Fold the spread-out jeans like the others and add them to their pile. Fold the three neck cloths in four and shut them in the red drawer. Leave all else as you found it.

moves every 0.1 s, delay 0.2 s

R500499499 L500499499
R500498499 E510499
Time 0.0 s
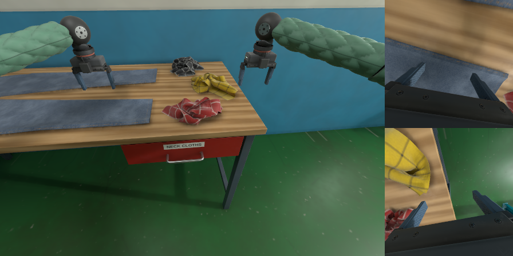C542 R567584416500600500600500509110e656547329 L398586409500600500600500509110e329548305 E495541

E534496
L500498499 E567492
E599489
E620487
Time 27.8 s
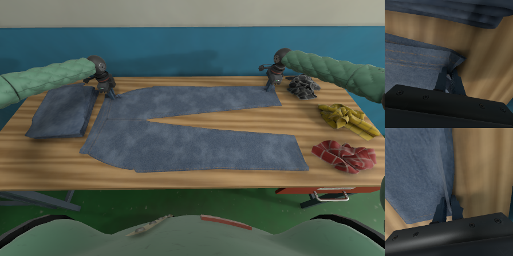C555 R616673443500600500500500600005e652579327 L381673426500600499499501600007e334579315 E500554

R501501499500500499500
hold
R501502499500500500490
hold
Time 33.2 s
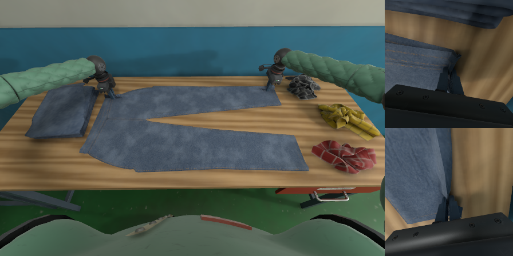C555 R616673443500600500500500600005e652579327 L381673426500600500499500600007e334579314 E500554

R501458490507500499500e515483488 L499467493508500501500
R501455486508500500500e517481486 L499465490508500500500
R502456483508500500500 L498467487508500500500
R502459479507501500500 L498468486508500500500
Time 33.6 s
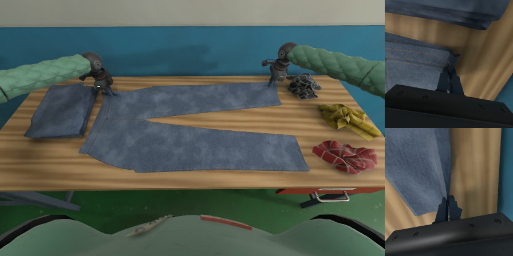C555 R615662440500600508500492600004e659573320 L381665424500600508500492600007e329574308 E500554

R501463477507500500500 L499471485508500500500
R501465474508500500500 L499473482508500500500
R501466470508500500500 L498473479508500500500
R501468467507500500500 L498474477507500500500e488491479
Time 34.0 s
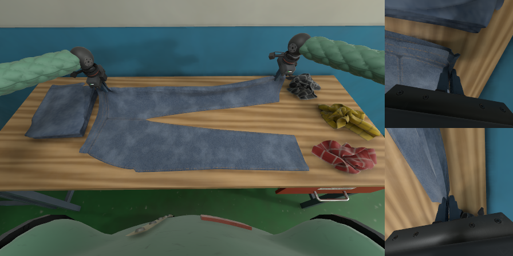C555 R615644433500598519500481598004e670566309 L381652419500598519500481598007e322569299 E500554

R501471465507500500500 L498477476507500500500e489489480
R502475463507500500500 L499481475508500500500
R502479462507500500500e516492468 L499483473507499500500
R501481460507501500500e515491467 L498484472507499500500
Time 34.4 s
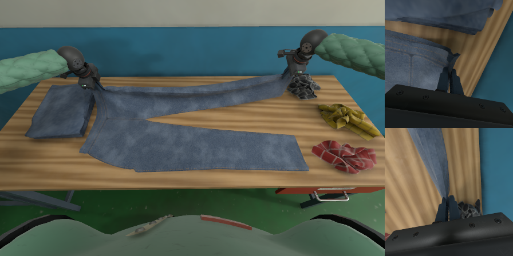C555 R615631419500595530500470595004e679561294 L381642410500595530500470595007e315564287 E500554

R501482459507501500500 L498486471507500500500
R501486458506500500500 L498489471507500500500
R501491457506500500500 L498492470507500501500
R501493456507500500500 L498493470507500501500
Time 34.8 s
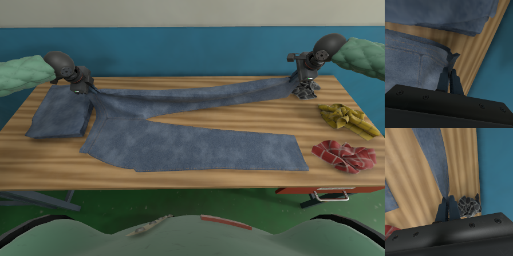C555 R615623403500592540500460592004e687557277 L381636398500592540500460592007e309561274 E500554

R501495456507500500500 L498494470507500500500
R501498457507500500500 L498497470507500500500
R501501457507500500500 L498500469507500500500
R501504458507500500500 L498503470507500500500
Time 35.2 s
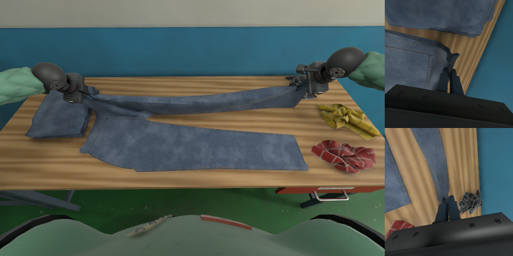C555 R615621385500587549500451587004e692555259 L380634386500587549500451587007e306558261 E500554

R501507457507500500500 L498505470508500500500
R501511457507500500500 L498507471508500500500
R501514459507500500500 L498508471507499500500
R501517461507500500500 L499512472507499500500
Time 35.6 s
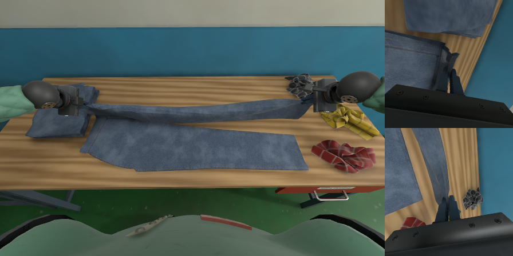C555 R615623367500582558500442582004e695552241 L380635374500582558500442582007e303555248 E500554

R501519462507501500500e499495470 L499514474507500500500e498498492
R502522464507501500500 L498516475507500501500e499495486
R501526465507500500500e499499486 L498519474507500500500e500498486
R501530467e499498488 L498520477505500500500
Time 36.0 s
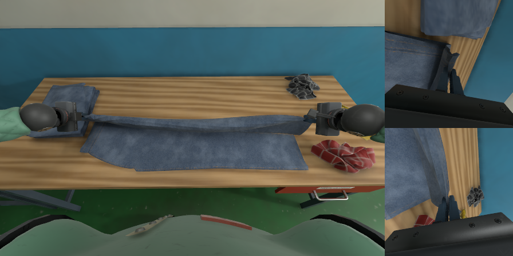C555 R615630351500575566500434575004e695548226 L380641363500575566500434575007e303552239 E500554

R502529472502500500500e499500494 L498522480
R502521481 L499517486
R502512489 L499508493
R502507494 L499504496
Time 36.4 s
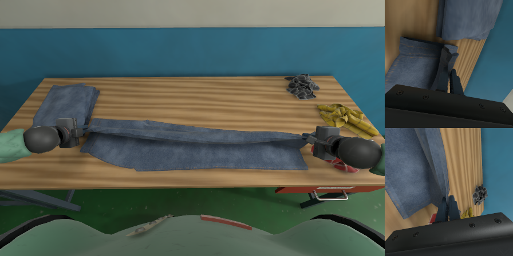C555 R614643338499571571500429571004e694547219 L379650354500571571500429571007e303552235 E500554

R502506495 L499503496
R502506495 L498503495
R502505495 L498502496
L499500498
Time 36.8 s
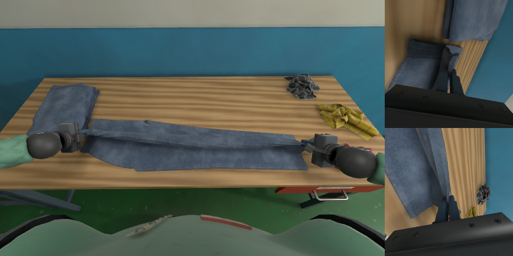C555 R614647334499571571500429571004e694547219 L380653352500571570500430571007e303552235 E500554

hold
hold
hold
hold
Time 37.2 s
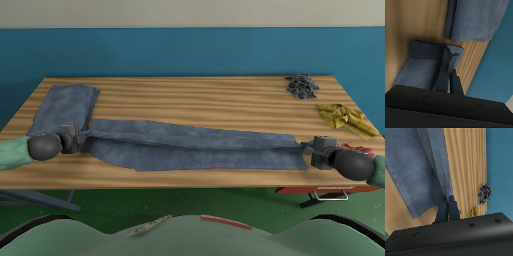C555 R614649333499571571500429571004e694547219 L380654351500571571500429571007e303552235 E500554

hold
Le501501500
Le501502500
Le501502499
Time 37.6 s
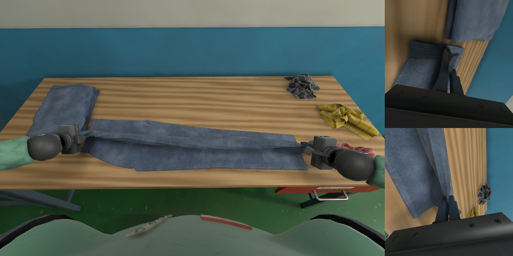C555 R614649333499571571500429571004e694547219 L380655351500571570500430571007e303552235 E500554

Le501503500
hold
hold
hold
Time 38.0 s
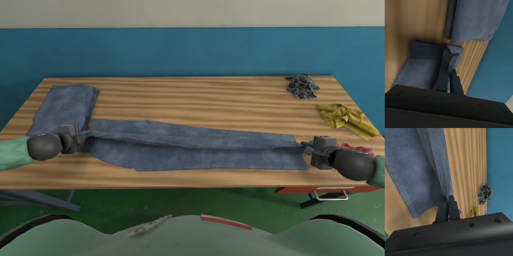C555 R614649333499571571500429571004e694547219 L380654351500571571500429571007e303553234 E500554

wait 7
R501491501498500499500 L499491504499500500500
R501482504496500499500 L499483509496500500500
R502475509493501499500 L498475516493499501500
R502472513491501500500 L498471521492499501500
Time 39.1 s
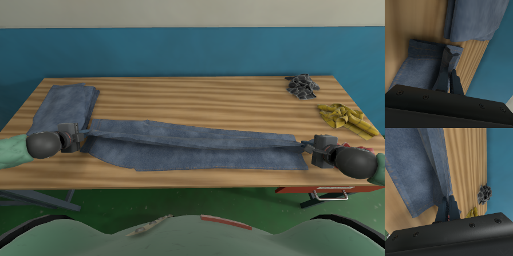C555 R614646334499572569500431572004e694547219 L380652352501572569500431572007e302553234 E500554

R502475517491500500500 L498472525491500500500
R502481520491500499500 L498475528491500500500
R501487523491501499500 L499478530491500500500
R501491527491501500500 L499480532491499500500
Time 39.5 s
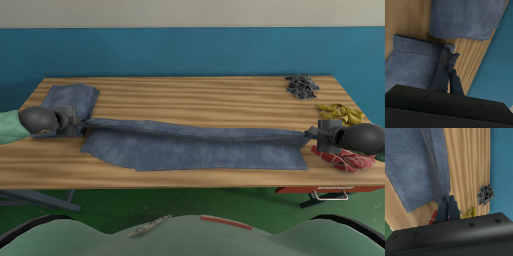C555 R614637339499579561500439579004e694546221 L379643360500579561500439579007e303553239 E500554

R502494530491500500500 L499483533491499501500
R502494533491500499500 L499485534492500501500e505498543
R502496529493500499500 L499490528494500500500e506495537
R501498521496500500500 L499492522495500500500
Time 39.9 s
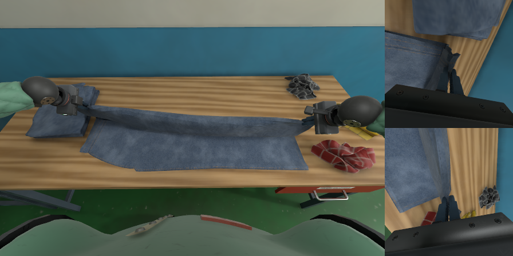C555 R614634352499588548500452588004e695550233 L379635376500588548500452588006e304555251 E500554

R501504510498501500500 L499498508
R502511501 L498504494
R501518494500500499500 L498511485
R501522490501500499500 L498515481
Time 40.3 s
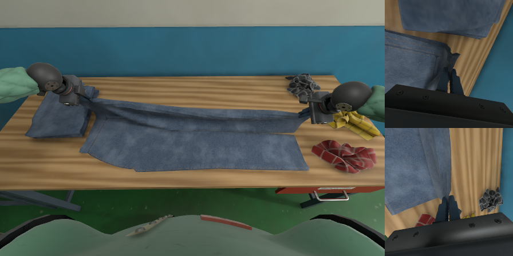C555 R614635360499591542500458591004e694553243 L379634382501591542500458591006e305553260 E500554

R502521486 L499517480502499501500
R502520481502500500500 L499518479
R502518477502500500500 L499517477502500500500
R502517474502501499500 L498517475503500500500
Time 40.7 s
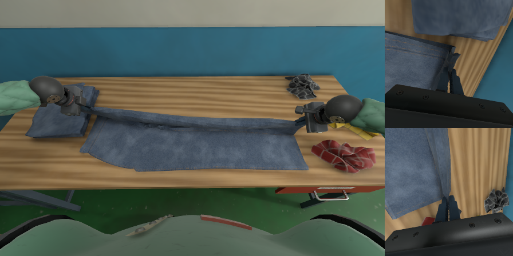C555 R614644356500590544500456590004e694554243 L380642375500590544500456590006e305554257 E500554

R501517473502501499500 L499518474
R501517473502500500500 L499519475502500500500
R502519475501500500500 L499519477502500500500
R502519477501500499500 L499519478
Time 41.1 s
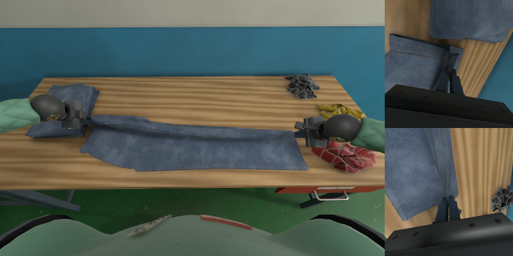C555 R614652345500588547500453588004e695553238 L379650365500589546500454589006e304555250 E500554

R501518478501500499500 L499520478501500500500
R501518477501500500500 L499520478502500500500
R502518477501501500500 L499520477
R502517477501501500500 L499519478
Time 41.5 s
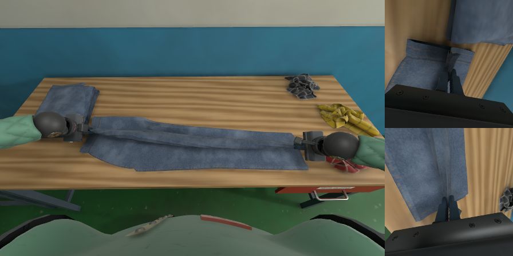C555 R614661336500587548500452587004e695551234 L379659356500588548500452588006e303556245 E500554

R501514482501500500500 L499516483501500500500
R502510487 L499511488
R502505493 L500505493
L500501497
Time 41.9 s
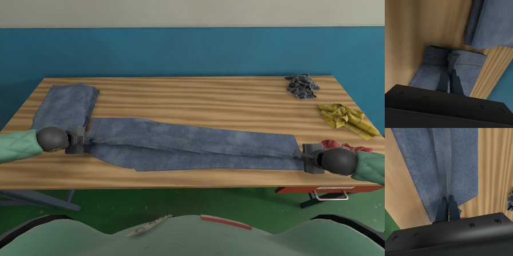C555 R614667328499587550500450587004e695551232 L379667348501587550500450587006e303556243 E500554

R501500498
hold
hold
R502499498500500499510 L500499499501499501505
R502499498500500499504
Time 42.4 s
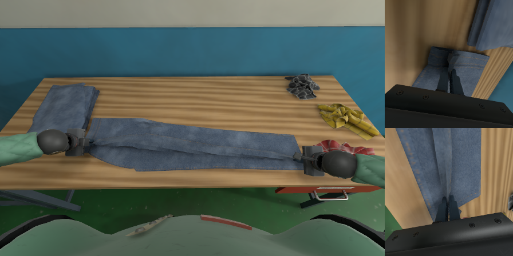C555 R614668327499587550500450587004e695551232 L379668347501587550500450587006e303556242 E500554

R501499498500500500516 L500498499500500500514
L499498498
R500498498500501500528 L499498497500500500514
R500497497 L500497497
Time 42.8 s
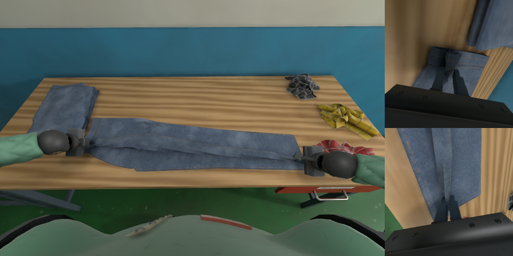C555 R615668327500587550500450587007e695551232 L379668347500587550500450587020e303556243 E500554

R500496496500500500510 L501496496500500500509
R500492494499500500500e500499492 L501491494498500500500e500500500
R499485492497500500505 L502485492497500500505
R498473491495500500500 L503475489496500500500
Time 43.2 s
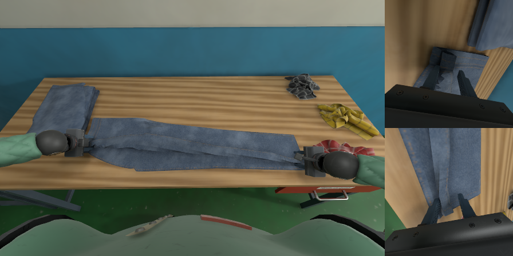C555 R615667325500587550500450587044e695550231 L379667346500587550500450587044e303556241 E500554

R496466489494500500504 L505467488494500500504
R492469493494500500500 L508470492493500500500
R490480499494500500503 L512480497493500500503
R492490503495499500500 L519486503493500500500
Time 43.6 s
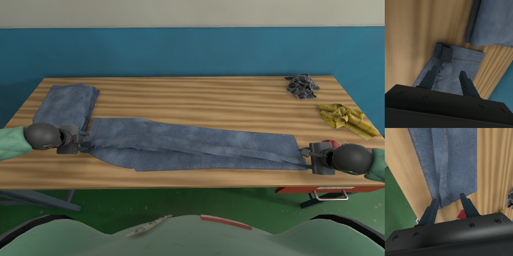C555 R613656322500590543500457590053e694546224 L381656342500590543500457590053e303553236 E500554

L522489506494500500500
L515492503496500500500
hold
hold
